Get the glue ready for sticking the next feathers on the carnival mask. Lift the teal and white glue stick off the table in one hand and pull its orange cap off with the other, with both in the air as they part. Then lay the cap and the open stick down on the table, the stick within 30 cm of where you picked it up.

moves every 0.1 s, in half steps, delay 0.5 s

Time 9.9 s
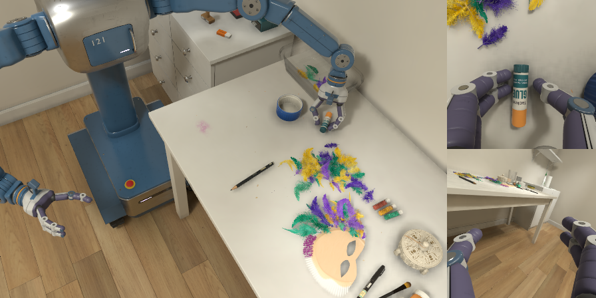C554 R400754374595506468471470409109t500436646i512562647m488562647e322675417 L593754464493593465409509541029t500524645i512479646m488479646e526673521

Rt500508500i500488500m500488500 Lt500501500i500500499m500505500
Rt500509500i500488500m500488500 Lt500494498i500504498m500504498
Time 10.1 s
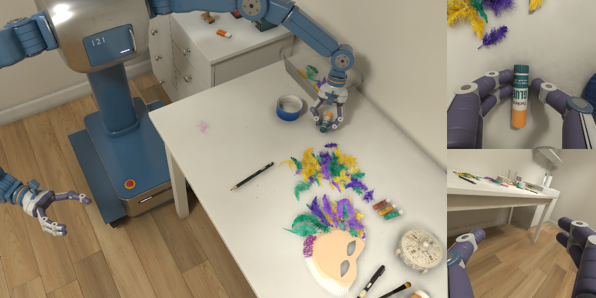C554 R400754374595506468471470409098t500441645i512556646m488556646e322675417 L593755464493593465409509541023t500522645i512482646m488481647e526673521

Rt500509500i500488500m500488500 Lt500479490i500516493m500516493
Rt500509500i500495500m500495500 Lt500466480i500527487m500526487
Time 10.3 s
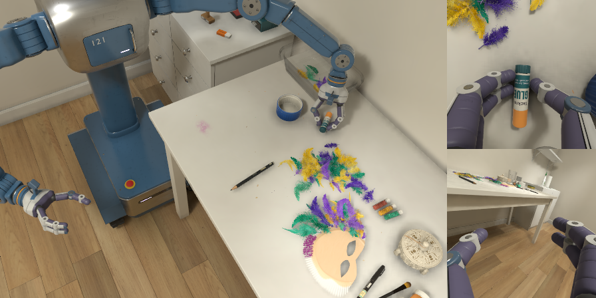C554 R400754374595506468471470409085t500445645i512547647m488547647e322675417 L593754464494593465409510541018t500519646i512485647m488483647e526673521

Rt500511500i500496500m500496500 L492502513t500463476i500531484m500531484
Rt500512500
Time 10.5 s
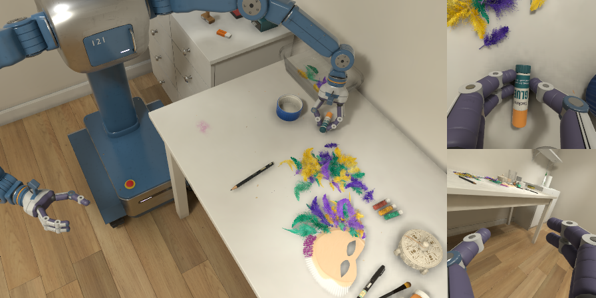C554 R400754374595506468471470409076t500449645i512541646m488541646e322675417 L593754464494593465409510541017t500519646i512485647m488483647e526673521

Rt500503500i500497500m500497500
Rt500514497i500486497m500486497 Lt500465478
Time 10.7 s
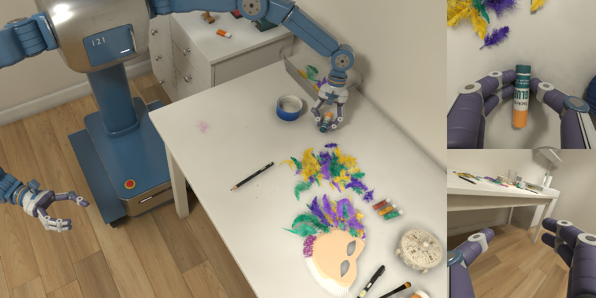C554 R400754374595506468471470409063t500454645i512534647m488534647e322675417 L593755463494593465409510541016t500518645i512486646m488484646e526673521

Rt500505499i500497499m500497499
R498496501t500517495i500489497m500489497 L492500513
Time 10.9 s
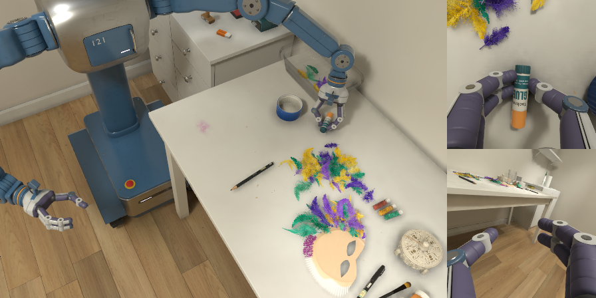C554 R400754374595506468471470409054t500459646i512530647m488530647e322675417 L593755463494593465409510541013t500516644i512486646m488484646e526673521

R515490505493494504500t500497501i500506501m500506501 L485482507502494503500
R537480509485486510500 L476460496504488507500
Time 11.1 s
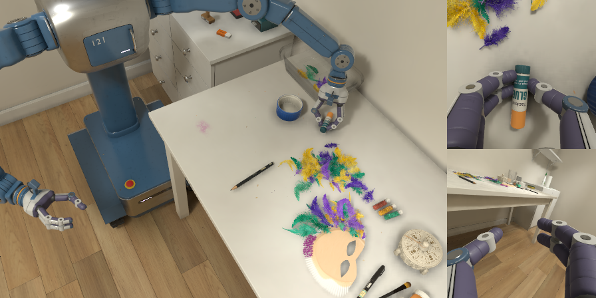C554 R400754374595506468471470409045t500467646i512529647m488529647e322675417 L593755463494593465409510541013t500515644i512486646m488484646e526673522

R551474512481482515500t500492503i500508502m500508502 L462446482507478510500t500467480i500530485m500530485
R554474513479480516500 L446448468507470515500t500471484i500525488m500526488
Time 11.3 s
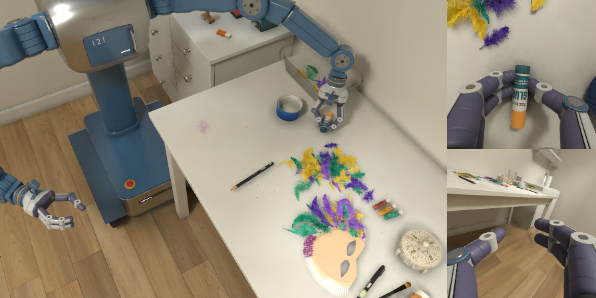C554 R400754374595506468471470409034t500472644i512523645m488523645e322675417 L593755463494593465409510541013t500515644i512486646m488484646e526673522

R552474514478480514500 L440458463508466519500t500475487i500522490m500523490
R555474515478480514500 L440466458508464519500
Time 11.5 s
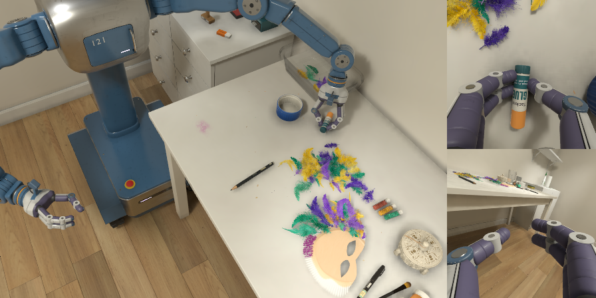C554 R401754374595506468471470409024t500478643i512520645m488520645e322675417 L593755463494593465409510541013t500515644i512486646m488484646e526673522

R555476515481482515500 L443478460508466519500t500471484i500525487m500526488
R555474515480482513500 L442480459508466519500t500475487i500523490m500523490
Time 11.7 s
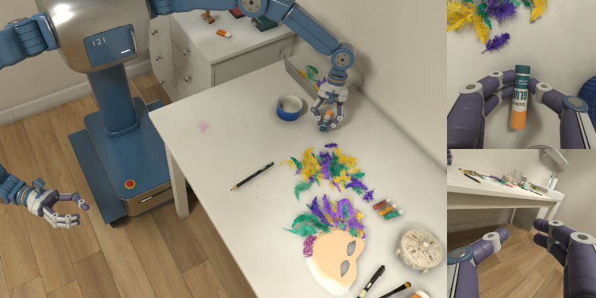C554 R406752375596508474478463410036t500473645i512525646m488525646e325673416 L591750461493594466407506537013t500515644i512486646m488484646e526670522

R555472515480482513500 L440484458509464521500
R555474512478482514500 L440484458508464519500
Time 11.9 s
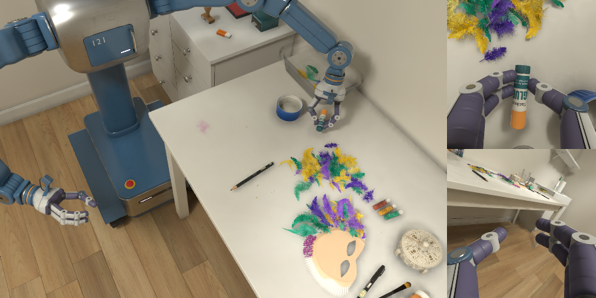C554 R412749376597511480487455412040t500471646i512527646m488527646e329669416 L586745457491594467403500526013t500515644i512486646m488484646e524665521

R555474512478482514500 L441486460508466519500
R555474515478480514500 L442488459506466520500
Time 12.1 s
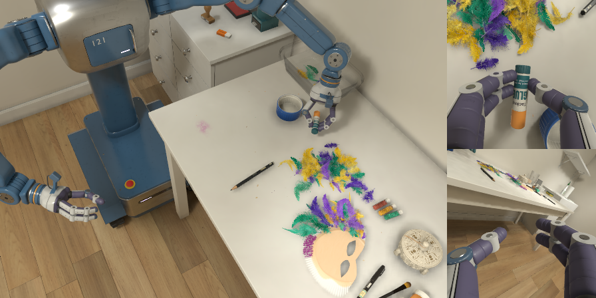C554 R418747377598515486495448415040t500471646i512528647m488528647e334666415 L580743452489594469401493514013t500516644i512486646m488484646e522662518

R555474515478482514500 L442490459506466520500
R556474513480482513500 L442492459508466519500
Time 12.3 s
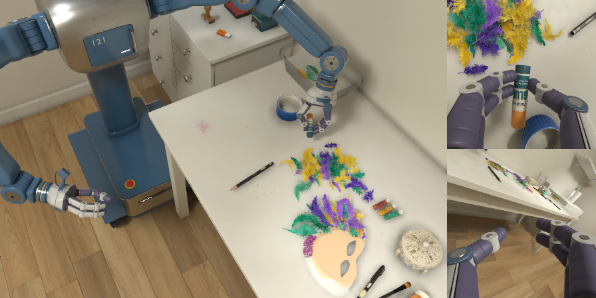C554 R424745379598518491503442419040t500471646i512528647m488528647e340662415 L575741447486594470401486502013t500516644i512486646m488484646e520660515

R556474514479482511500 L442492459508466519500
R554474513477482512500 L442492459508466519500
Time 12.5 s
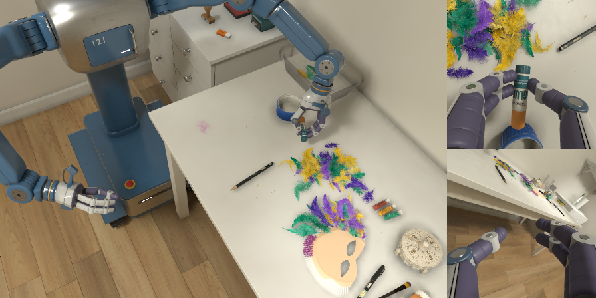C554 R430742380597523496512436424040t500471646i512528647m488528647e346658416 L569740442483594471403480489013t500516644i512486646m488484646e518658512

R556472514477482512500 L441492457506464520500
R555474515480482513500 L442494459506466520500
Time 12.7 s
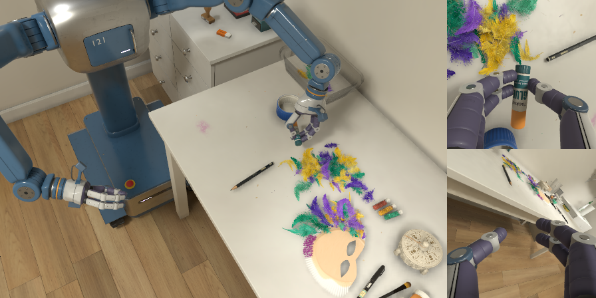C554 R438739382596529502523431432040t500471646i512528647m488528647e356652418 L562739435479593471408472474013t500516644i512486646m488484646e514657507

R555474515479482511500 L443494460508466519500
R557474515477482512500 L442494459508466519500
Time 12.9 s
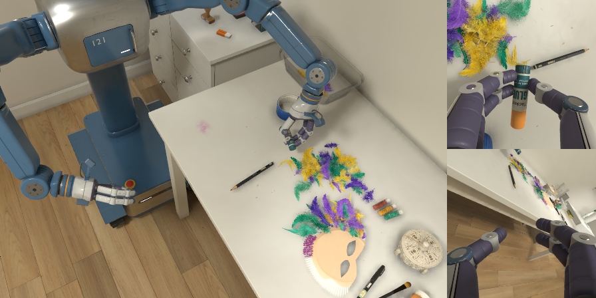C554 R443738383594533505528428437040t500471646i512528647m488528647e359650419 L557738431477593471412468465013t500516644i512486646m488484646e513657505

R557474515477482512500 L441496457506466520500
R557474515477484512500 L442496459505466518500
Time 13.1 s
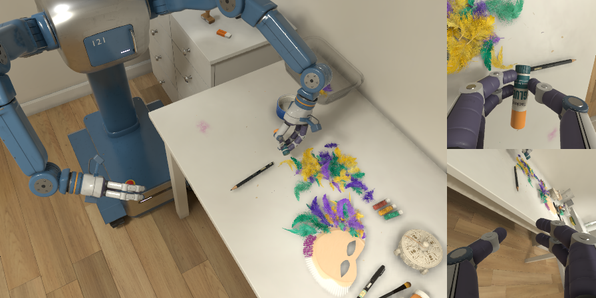C554 R449735384592538509536424445040t500471646i512528647m488528647e366647422 L551738426474592471419463454013t500516644i512486646m488484646e511657502

R559474517477482512500 L442496459508466519500
R559474517479482511500 L442496459508466519500
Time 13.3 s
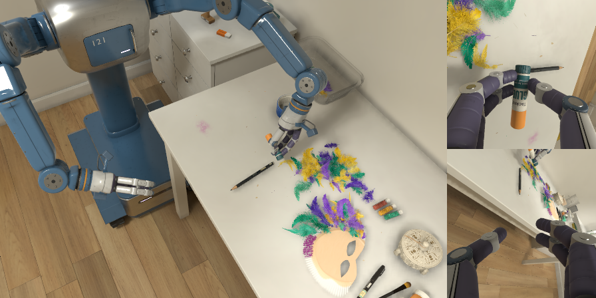C554 R454733385590543512543423453040t500471646i512528647m488528647e372644425 L546737421471591470428459444013t500516644i512486646m488484646e509657499

R556472516478482510500 L441498460506466520500
R556474516478482510500 L441498460505466518500
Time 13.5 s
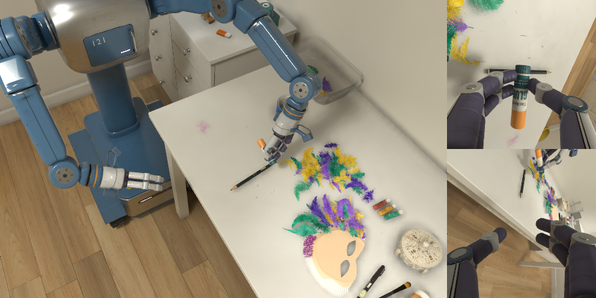C554 R461731387587548514549421463040t500471646i512528647m488528647e379642429 L540737416469590469439456434013t500516644i512486646m488484646e506657496

R557472518476482511500 L442498462506466517500
R558474520477482512500 L441498460508466519500
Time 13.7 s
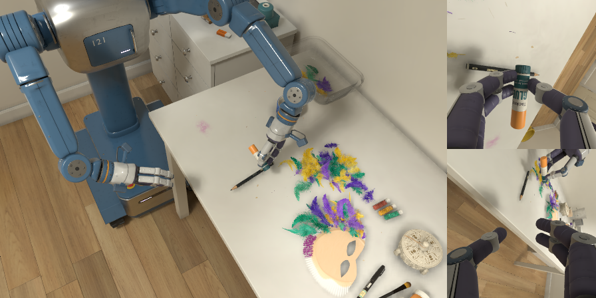C554 R467728388583553515555421472040t500471646i512528647m488528647e385640433 L535737411467589467450454426013t500516644i512486646m488484646e504658494

R555474519479484511500 L441498460506466520500
R548478519482486509500 L444498462505468518500
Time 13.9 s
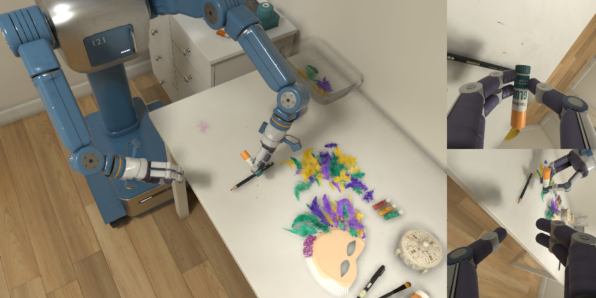C554 R473726389580558516560422483040t500471646i512528647m488528647e390640437 L529737405465587466463454420013t500516644i512486646m488484646e501659491

R529484515487490506500 L461498477503480512500t500475488i500523488m500523489
hold
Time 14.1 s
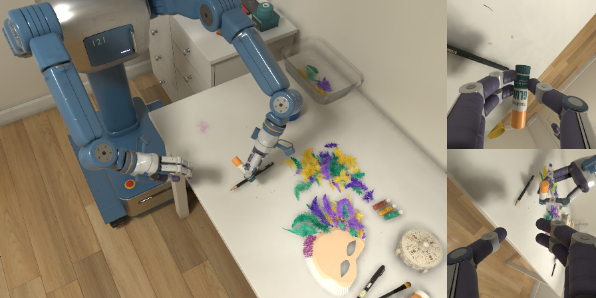C554 R479724390576562516564423493040t500471646i512528647m488528647e395640440 L523737401464586463476453415013t500516644i512486646m488484646e498659488

R499498506 L493498507
hold
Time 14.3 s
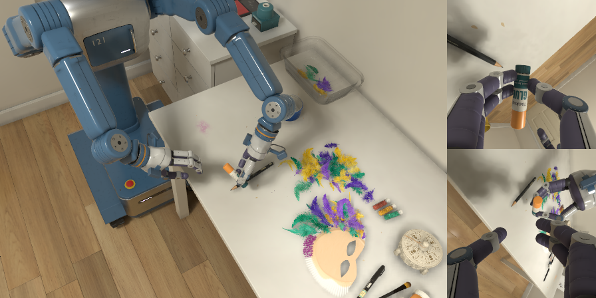C554 R485721392572567516568427504040t500471646i512528647m488528647e399640444 L517737395462584462490455411013t500516644i512486646m488484646e496659486

R499500506t500503500i500497500m500497500
R512514507499498498500t500507498i500495499m500495499 L494498509
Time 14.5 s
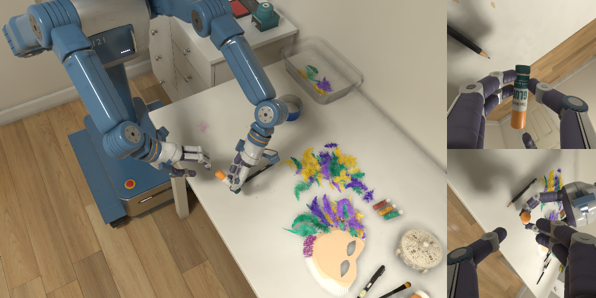C554 R490719393569571515570429511040t500471646i512528647m488528647e403641447 L512737391461583459503457410013t500516644i512486646m488484646e493660484

R527530509498498497500t500503500i500498500m500498500
R534540509498498497500t500509498i500493499m500493499
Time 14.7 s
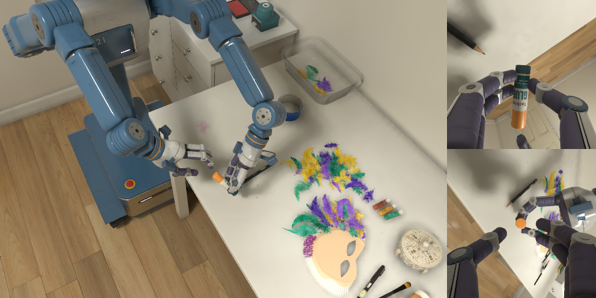C554 R491719393568571515570430513040t500471646i512528647m488528647e404641447 L512737390461582459504457410013t500516644i512487646m488485646e492661483

R533536507499498498500t500499501i500501501m500501501
R527528504499498498500 L493500512
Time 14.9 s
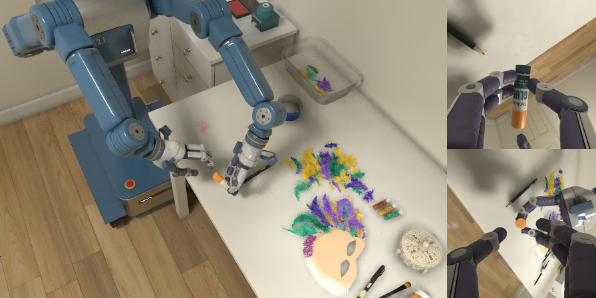C554 R491719393569571515570430513040t500471646i512528647m488528647e404641447 L512737390461582459504457410013t500516644i512487646m488485646e492661483

R519520504
R509510506i500501500m500501500
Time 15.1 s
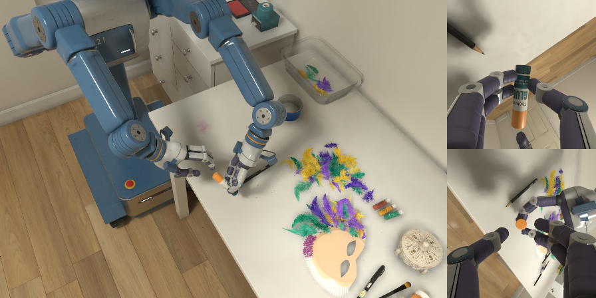C554 R493721393569571515570430514033t500475645i512525646m488525646e405642447 L512736390461582459504457410013t500516644i512487646m488485646e492661483

Rt500499500
hold
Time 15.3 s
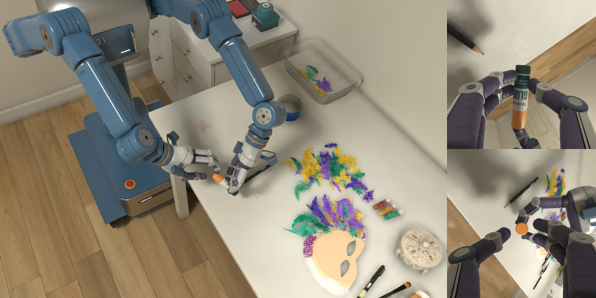C554 R497726394569571515569429514027t500478644i512523646m488523646e407646446 L512737390461582459504457410013t500516644i512487646m488485646e492661483

hold
hold
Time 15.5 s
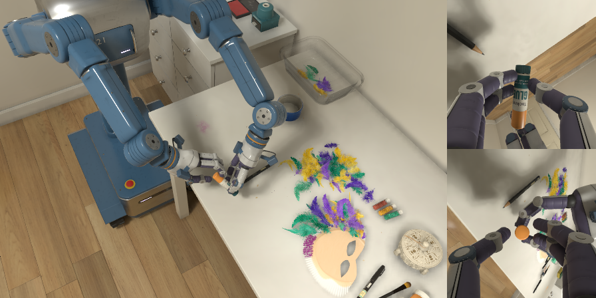C554 R500728393569571515569429515032t500475645i512524647m488524647e409650444 L512736390461582459504457410013t500516644i512487646m488485646e492661483

hold
hold
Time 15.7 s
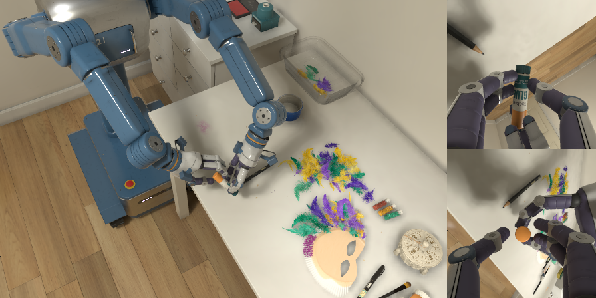C554 R501730393569570515569429515033t500475646i512525647m488525647e410653444 L512737390461582459504457410013t500516644i512487646m488485646e492661483

hold
Rt500505500i500495500m500495500
hold
Rt500505500i500495500m500495500
Rt500505500i500495500m500495500
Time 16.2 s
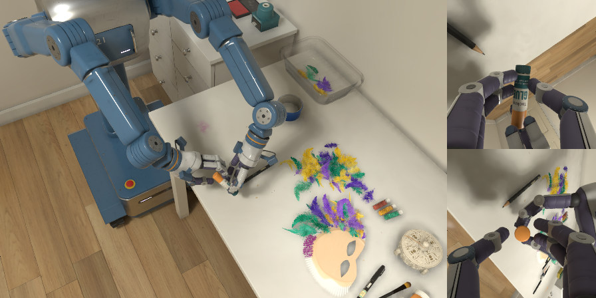C554 R501729393569570515569429515034t500474646i512525647m488525647e410652444 L512737390461582459504457410013t500516644i512487646m488485646e492661483

R497496509t500505500i500495500m500495500
Rt500505500i500495500m500495500
Rt500505500i500494500m500494500
Rt500500499i500494500m500499500
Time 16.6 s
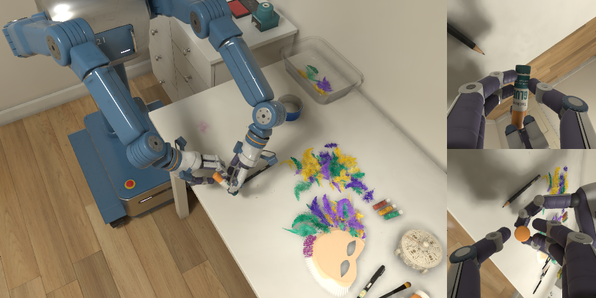C554 R501729393569570515569429515027t500478646i512522647m488522647e410652444 L512737390461582459504457410013t500516644i512487646m488485646e492661483

Rt500502499i500499499m500498499
Rt500516493i500490495m500488495
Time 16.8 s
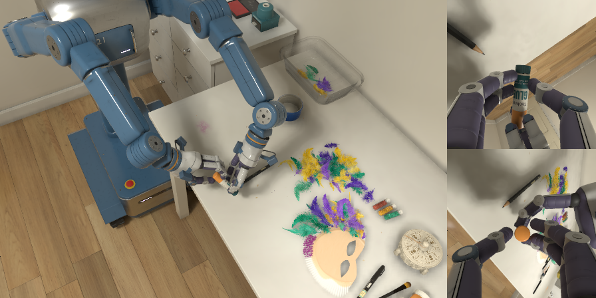C554 R501729393569570515569429515022t500480646i512519647m488519647e410652444 L512737390461582459504457410013t500516644i512487646m488485646e492661483

Rt500531484i500480490m500477489
Rt500539474i500470484m500468483
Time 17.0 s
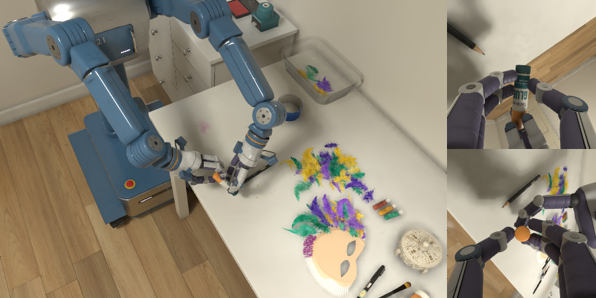C554 R501729393569570515569429515017t500483646i512516647m488517647e410652444 L512737390461582459504457410013t500516644i512487646m488485646e492661483

R495496508t500537475i500471484m500468483
R492494510 L495502510t500471485i500526487m500526488
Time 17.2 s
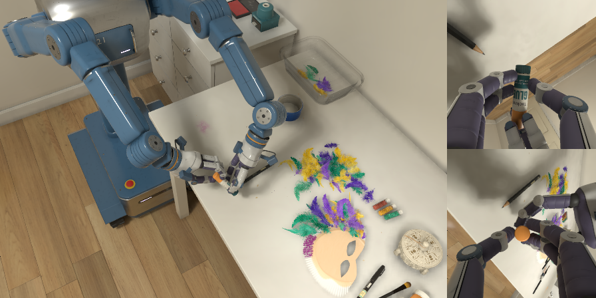C554 R501729393569570515569429515015t500483646i512514647m488516648e410652444 L512737390461582459504457410013t500516644i512487646m488485646e492661483

R490490511 L495504510t500468482i500528485m500528486
R487488513t500535476m500467482 L497508509t500465478i500531482m500531483
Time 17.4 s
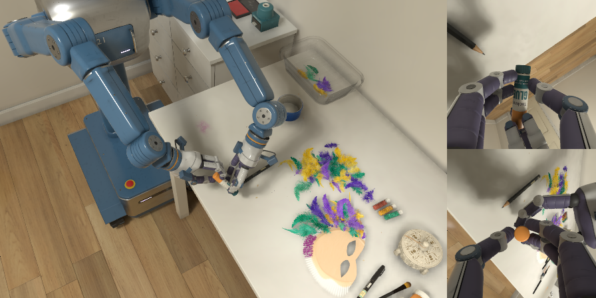C554 R501729393569570515569429515014t500484645i512513646m488515647e410652444 L512737390461582459504457410013t500516644i512487646m488485646e492661483

R481484515 L498512511
R478484517 L499516513t500465479
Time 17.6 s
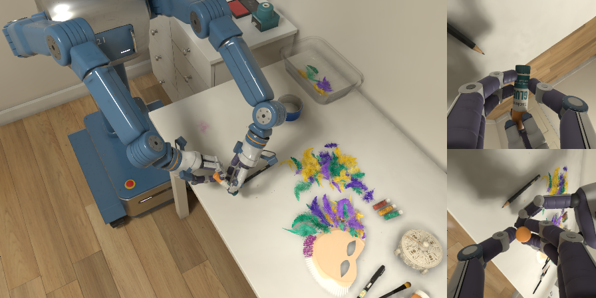C554 R501729393570570515569429515010t500486645i512512646m488515646e410652444 L512736390461582459504457410013t500516644i512487646m488485646e492660483

R479482516 L498510511501498502500t500467480i500530483m500530484
R479480516 L499508510t500472485i500526487m500526487
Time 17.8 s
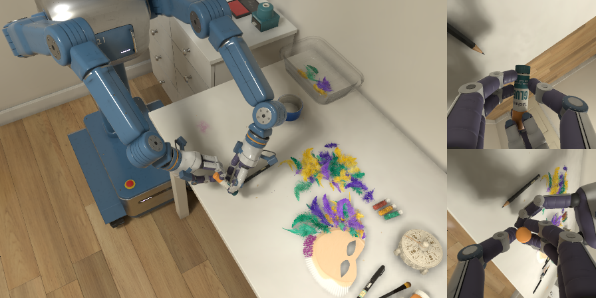C554 R500729393570570514569429515010t500487644i512512646m488515646e410652444 L512736390461582459504457410013t500516644i512487646m488485646e492661483

R479480516 L499508510501500502500t500475488i500523489m500523489
R481482515 L498508511
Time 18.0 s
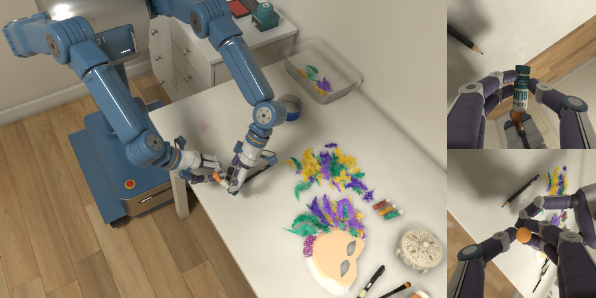C554 R500728393570570514569429515009t500487644i512511646m488515646e410651444 L512736389461582458504456410013t500516644i512487646m488485646e492661483

R484486513 L496506512
L493506514
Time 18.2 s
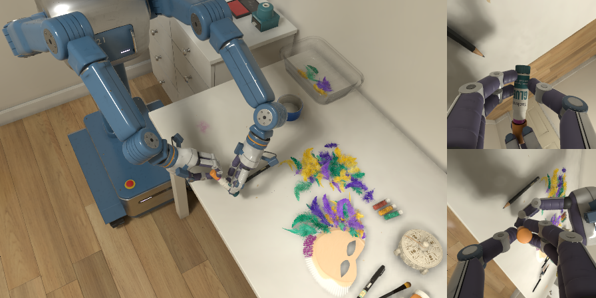C554 R498727394570570514569429515009t500487644i512511646m488516647e409649446 L513738390461582459504457410013t500516644i512487646m488485646e493662483

Rt500534478
R497498507
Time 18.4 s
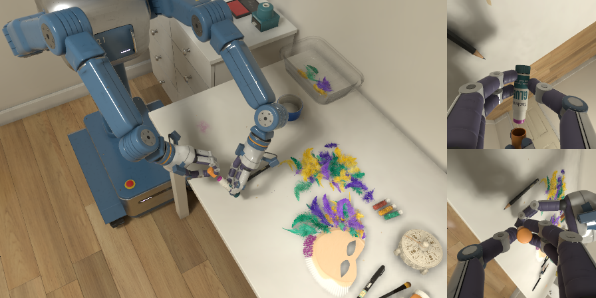C554 R496725395570570515569429515009t500487644i512511646m488516647e408646447 L513739390461582459505457410013t500516644i512487646m488485646e493663482

hold
hold
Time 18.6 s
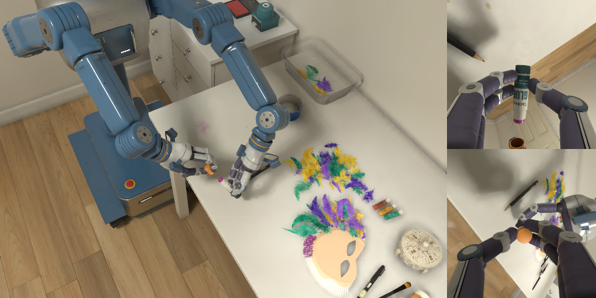C554 R494724396570570515569429515009t500487644i512511646m488516647e407644448 L514739389461582459504457410013t500516645i512487646m488485646e494665482

hold
L488506518
